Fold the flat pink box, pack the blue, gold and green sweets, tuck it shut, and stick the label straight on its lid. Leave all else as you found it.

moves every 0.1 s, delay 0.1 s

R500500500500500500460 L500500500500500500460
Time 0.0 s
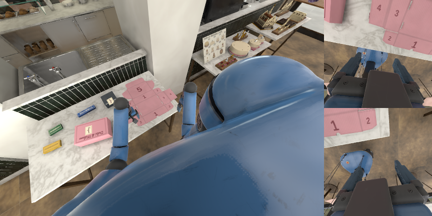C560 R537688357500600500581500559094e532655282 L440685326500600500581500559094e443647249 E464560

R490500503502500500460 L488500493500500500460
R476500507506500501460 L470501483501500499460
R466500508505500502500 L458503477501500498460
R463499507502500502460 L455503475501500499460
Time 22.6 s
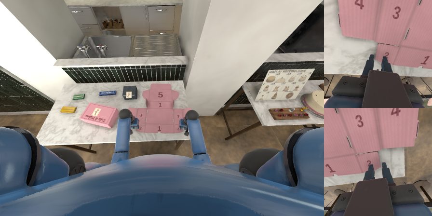C560 R536712323492600500600508499025e550655244 L443712324508600500600492499025e442655244 E500560

R498518500 L503518500
R497509501 L503510500
R494504500 L505504500
R492502500 L508503500
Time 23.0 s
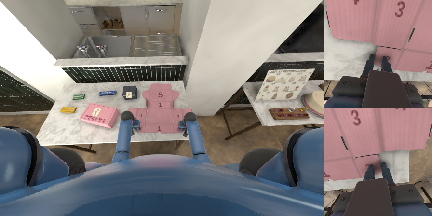C560 R535719323492600500600508499025e550655244 L444719324508600500600492499025e442655245 E500560

R494500500 L507500500
R495496500 L506497500
R495491500 L505492500
R494487500 L506487499
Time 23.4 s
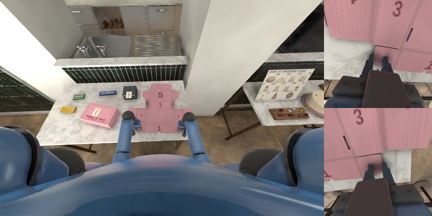C560 R534718323493600500600507499027e550655244 L445718324507600500600493499027e442655244 E500560

R491483499 L509482499
R487479499 L513480499
R482478500500500504500 L518479499500500497500
R477480500500500505500 L523480499500500495500
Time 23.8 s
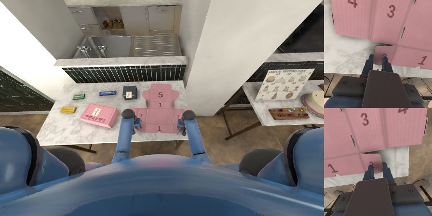C560 R532711323494600500600506499027e550655245 L447711324506600500600494499028e442655245 E500560

R473485500500500506500 L527485499500501494500
R471490500500499507500 L529491499499501493500
R470498500499499509500 L531498499499500491500
R470505500499500510500 L530506499499500489500
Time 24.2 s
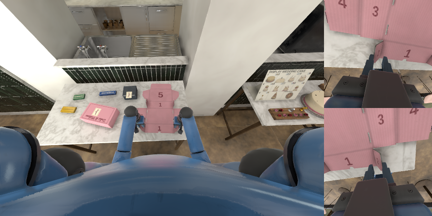C560 R522702324488599501599512499026e550655247 L457702325511599500599489499026e442655247 E500560

R472513500499500511500 L528514499499500488500
R476520500499500511500 L525521499499500489500
R480526500499500510500 L521527499499500490500
R481526501500500509500 L519526501500500490500
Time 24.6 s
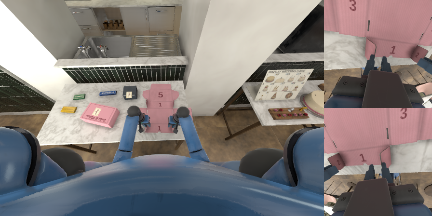C560 R510703325474597501597526499025e549656250 L468703325525597500597475499025e441656248 E500560

R483517502501500508500 L516517501501500492500
R488517499501500506500 L512517499500500494500
R493516498 L507516498
R496513499 L504513499
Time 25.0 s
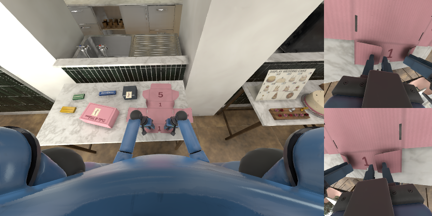C560 R504713323464593500593536499025e549655247 L476713323537593499593463500025e442655245 E500560

R498508501 L502508500
R499504501 L501504500500500500500
R502494501499500496500 L498494500500501504500
R507482500499500491500 L493483500499501509500
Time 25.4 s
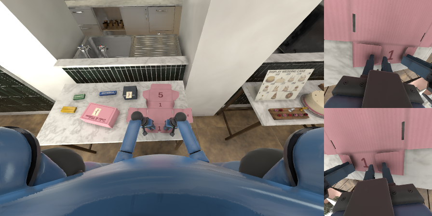C560 R503716324463593501593537499025e549655248 L476715325537593500593463499025e442655246 E500560

R514475500500500486500 L486476501500500514500
R520475499500500484500 L480475500501500516500
R526479499500500484500 L475479500500500516500
R529483499500500486500 L471483500500500514500
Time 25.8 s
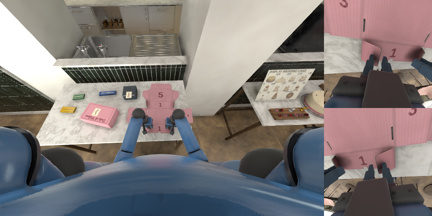C560 R509706323482598500598518499025e549655249 L470706324518598500598482499025e442655246 E500560

R528484500499500489500 L472484501500500511500
R525484500499500492500 L475484501500500508500
R515490500 L485490500
R505497499 L496497499
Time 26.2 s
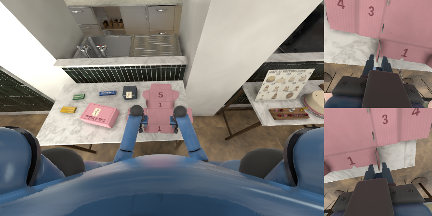C560 R521699323499600500600501499025e549655249 L458699324501600500600499499025e442655247 E500560

R500500499500500499500
R500500500
hold
hold
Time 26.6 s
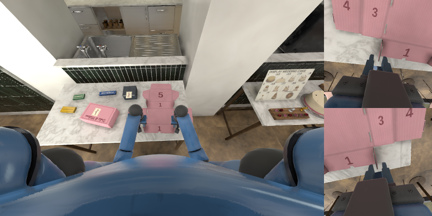C560 R522698323500600500600500499025e549655249 L457698324500600500600500499025e442655247 E500560

hold
L500500501
R499501501
hold
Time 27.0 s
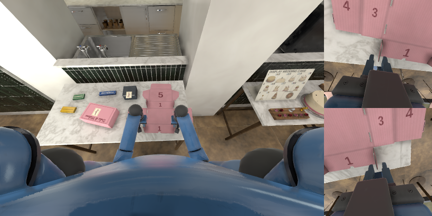C560 R522698323500600500600500499025e549655249 L457698324500600500600500499025e442655247 E500560

R500500500 L500501500
hold
L500500500
R494499509 L501499494500500500475
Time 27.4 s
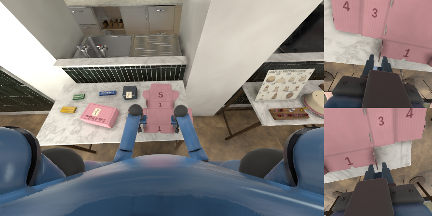C560 R522698323500600500600500499025e549655249 L457698324500600500600500499025e442655247 E500560

R482499524 L502498484
R474499534500500500540 L502499478501500500500
R472498537500500500540 L502499477502500500500
R472499537500500500540 L502503478
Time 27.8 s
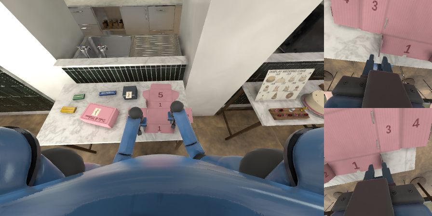C560 R515698332500600500600500499025e544654260 L458698318500600501600500499022e440655241 E500560

R473501537500500500540 L502510481501500500500
R475509534501500501540 L501517487
R479521528501500501527 L501522495501500500500
R486533519 L500524499502500500500
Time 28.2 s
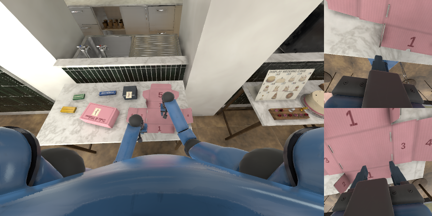C560 R503700348500600500600500499065e536649276 L459702310500600503600500499000e438654232 E500560

R494541509 L500524500
R499535501 L500518500501500500500
R501516499 L500508500
R501503499 L500501499
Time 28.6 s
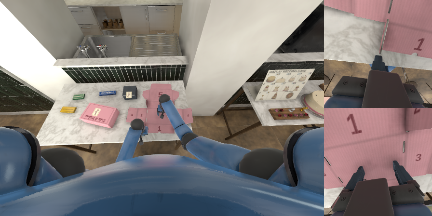C560 R499715353500600500600500499085e533647282 L459712310500600505600500499000e437654230 E500560

hold
hold
R500513500 L500500505
R500523500 L501500509
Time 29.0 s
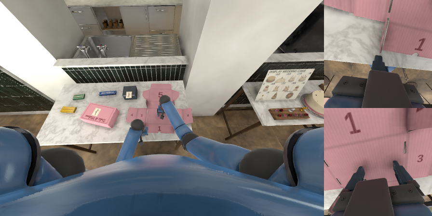C560 R499716354500600500600500499085e533647282 L459712310500600505600500499000e437654230 E500560

R500516500 L501500508
R500503499 L500500498
R500500500
hold
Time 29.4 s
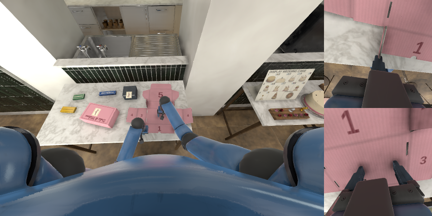C560 R499719353500600500600500499085e533647282 L459713312500600505600500499000e438654231 E500560

L500499500
hold
R500502500
R500505500 L500499502
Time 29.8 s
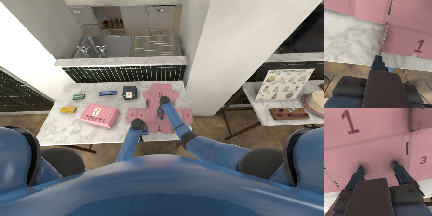C560 R499719354500600500600500499085e533647282 L459712311500600505600500499000e438654231 E500560

R500508500 L500499504
R500511500499500500500 L500500506
R500513500 L500499507
L499495507
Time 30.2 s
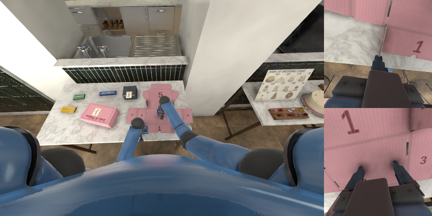C560 R499719355500600500600500499085e532646285 L459712314500600506600500499000e438654234 E500560

L499491508
L500489511
L500488513
L500488516
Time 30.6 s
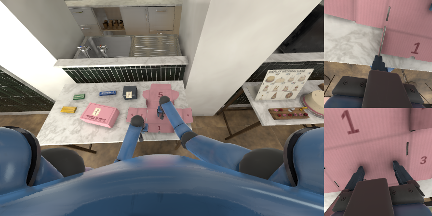C560 R499719355500600500600500499085e532646285 L459708316500600505600500499000e439655237 E500560

L500488519
L500488524
R500502503 L500502501499500500500
hold
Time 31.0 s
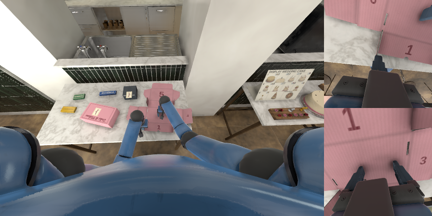C560 R499719355500600500600500498085e532646285 L459703322500600505600500499000e441655243 E500560

hold
hold
L500500500
L500501499
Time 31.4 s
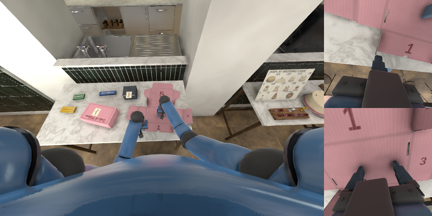C560 R499719355500600499600500499085e532646284 L459704319500600504600500499000e440655239 E500560

R500503500 L497505495501503500500
R500505500 L495510489502505500500
R500507500 L494515492501504500500
R501509500 L495519500
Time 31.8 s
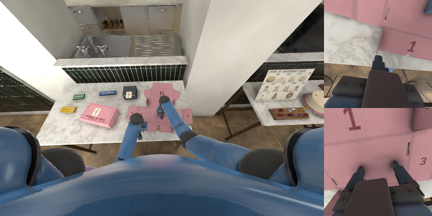C560 R499719355500600500600500499085e532646284 L458707316500600506600500495000e439655236 E500560

R501510500 L497515504
L499506504
hold
hold
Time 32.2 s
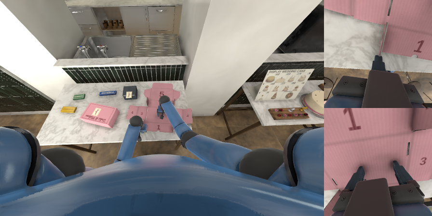C560 R499719355500600500600500499085e532646285 L456712317500600506600500493000e439655236 E500560

hold
hold
hold
L499501503
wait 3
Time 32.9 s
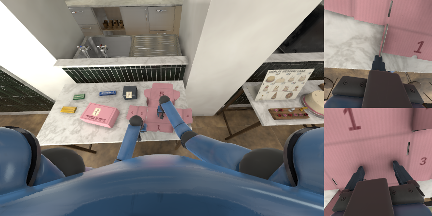C560 R499719355500600500600500499085e532646285 L456712317500600506600500493000e439655236 E500560

R500512500 L500500504
R500513500 L500500506
R501514500 L500497508
L500493508
L500490510
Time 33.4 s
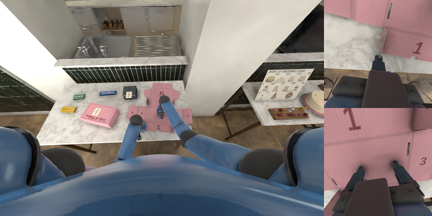C560 R499719356500600500600500499085e532646286 L456712319500600506600500493000e439655238 E500560

L501489512
L501493510
hold
L500501506
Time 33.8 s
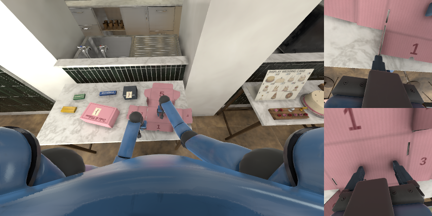C560 R499719356500600500600500498085e532646286 L456707321500600505600500493000e440655241 E500560

hold
hold
R501515499 L500499508
R501517499 L500496512
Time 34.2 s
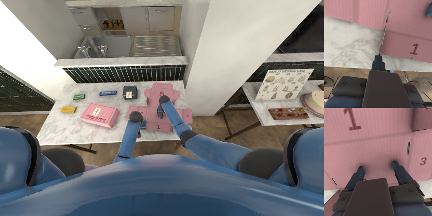C560 R499719356500600500600500498085e532646286 L456707321500600505600500493000e440655241 E500560

L501494516
L501492519
R501517499 L501493521
L501494522
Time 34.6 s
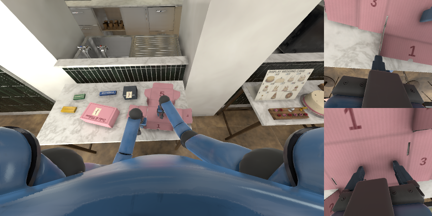C560 R499719357500600500600500498085e532645287 L456703326500600505600500493000e441655245 E500560

L501498516
hold
L500503507
hold
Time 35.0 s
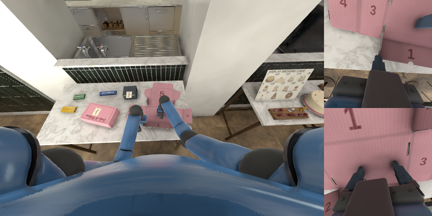C560 R499719357500600500600500498085e532645287 L457701329500600505600500493000e442656249 E500560

L500503508
L500501518500501500500
L501498528
L501501532
L501505532
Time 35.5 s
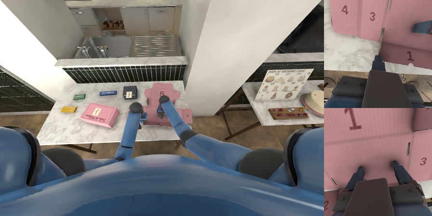C560 R499719357500600500600500498085e532645287 L457699334500600506600500493000e443655255 E500560

L502509529
L502511525
L501510518
hold
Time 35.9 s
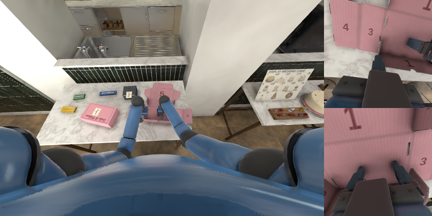C560 R499719356500600500600500498085e532646286 L458700345500600506600500492000e444654265 E500560

L498502491
L497496473
L496495463
L496497462
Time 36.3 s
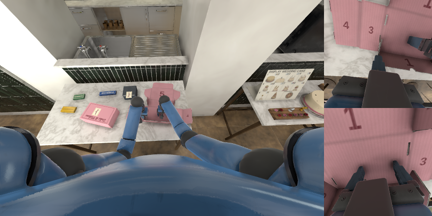C560 R499719356500600500600500498085e532646286 L457699340500600506600500492000e444655260 E500560

L497499477
L499501494
hold
hold
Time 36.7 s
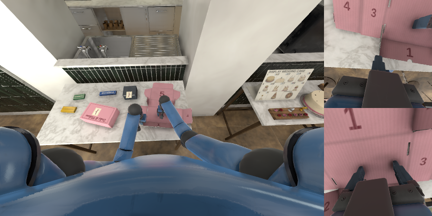C560 R499719356500600500600500498085e532645286 L456697329500600506600500492000e442656250 E500560

hold
hold
hold
L499503504
hold
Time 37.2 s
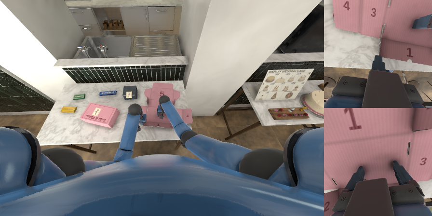C560 R499719356500600500600500498085e532646286 L456698329500600506600500492000e442655249 E500560

hold
hold
R501516499 L479500506499501499500
R501514499 L458498510499501497500
L455499519498500497500
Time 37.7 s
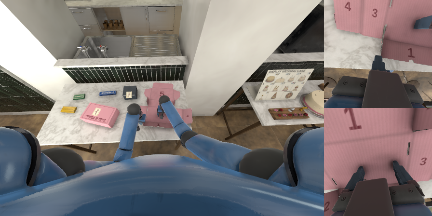C560 R498719356500600500600500498085e532646286 L452698330501600505600500492000e442655250 E500560

L459502529498500498500
L464504537499500498500
L468504541499500498500
L470504543498500498500
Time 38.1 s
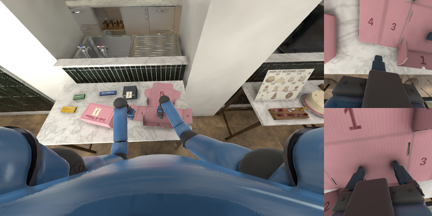C560 R499719356500600500600500498085e532646285 L434698340505600504600495492000e440655261 E500560

L471505543498500498500
L471506542499500498500
L472510540499500498500
L479523531499500498500
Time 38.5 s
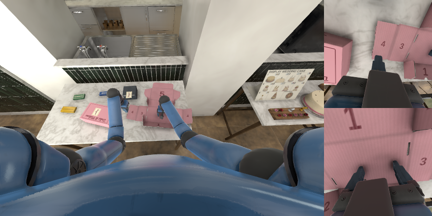C560 R499719356500600500600500498085e532646285 L421699357509600501599491492000e434649280 E500560

L488534520499500498500
L495526510
hold
L500503502
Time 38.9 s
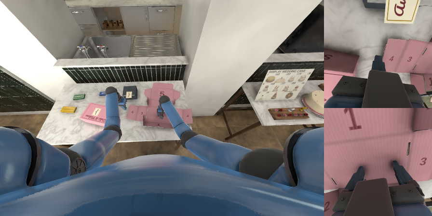C560 R499719356500600500600500498085e532646285 L414710366512599499599488492000e429643291 E500560

hold
L501505502
L503518502500500501500
L506529502
